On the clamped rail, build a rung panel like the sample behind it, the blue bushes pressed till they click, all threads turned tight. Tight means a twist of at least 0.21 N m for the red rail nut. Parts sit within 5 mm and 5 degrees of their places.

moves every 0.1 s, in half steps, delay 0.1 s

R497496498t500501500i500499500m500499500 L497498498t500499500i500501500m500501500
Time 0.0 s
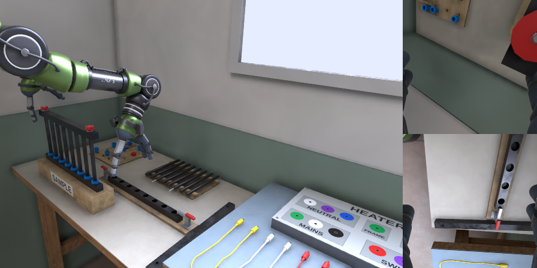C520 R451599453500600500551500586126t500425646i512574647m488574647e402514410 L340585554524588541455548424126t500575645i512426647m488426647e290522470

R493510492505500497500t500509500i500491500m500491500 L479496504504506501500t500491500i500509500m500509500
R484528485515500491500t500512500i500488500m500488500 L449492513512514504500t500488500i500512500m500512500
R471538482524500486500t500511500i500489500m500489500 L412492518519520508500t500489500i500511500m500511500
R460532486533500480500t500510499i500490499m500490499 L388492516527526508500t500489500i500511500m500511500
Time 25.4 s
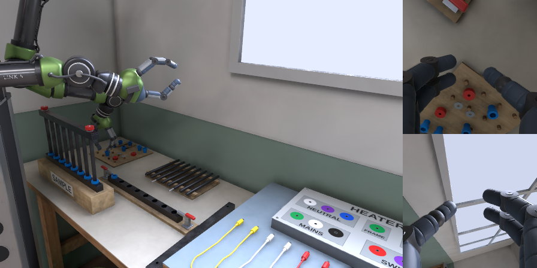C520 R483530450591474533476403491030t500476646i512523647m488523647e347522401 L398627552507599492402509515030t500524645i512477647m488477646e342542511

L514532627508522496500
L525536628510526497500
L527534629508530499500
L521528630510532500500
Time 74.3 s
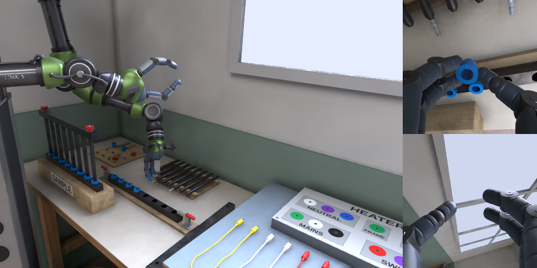C520 R483531451591475533476403491030t500476646i512523647m488523647e347522401 L457635499483599501544509411014t500515644i512483646m488485646e379546525

L487516410
L489534446
L493532478497502500500
L497516493t500479490i500523489m500519491
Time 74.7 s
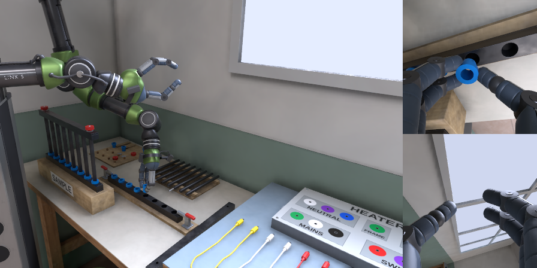C520 R483531450591475533476403491030t500476646i512523647m488523647e347522401 L455638484482598500541508409014t500515644i512483646m488485646e382546522

Lt500484494i500518492m500515494
hold
hold
Lt500483493i500517493
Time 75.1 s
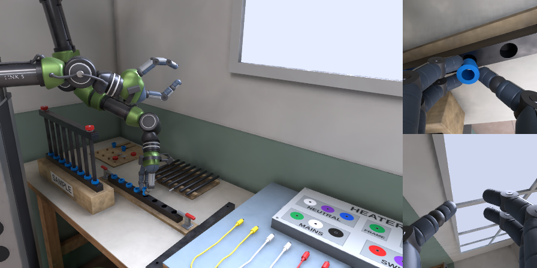C520 R483531451591475533476403491030t500476646i512523647m488523647e347522401 L455639484482598499541507409014t500516644i512484646m488486646e384546522

hold
L499500502498498499500
L498502503494498498500
L498504503491498499500
L499506502
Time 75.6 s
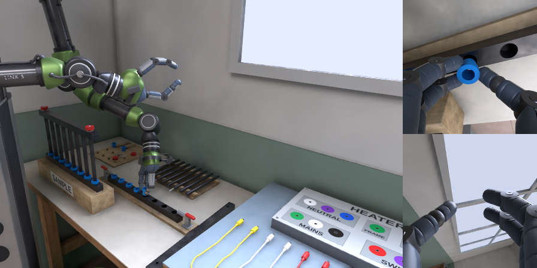C520 R483531450591475533476403491030t500476646i512523647m488523647e347522401 L455640484483598498541505409015t500517645i512484646m488486646e383546522

L500506500
L500506500
L502504501
L503502502
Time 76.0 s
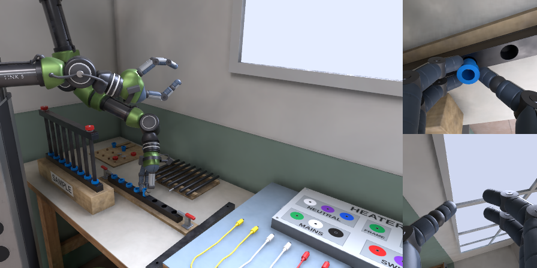C520 R483531451591475533476403491030t500476646i512523647m488523647e347522401 L455641484483598495542503409015t500517645i512484646m488486646e384546522

hold
L502502504
L500502503502500497500
L497504500503500492500
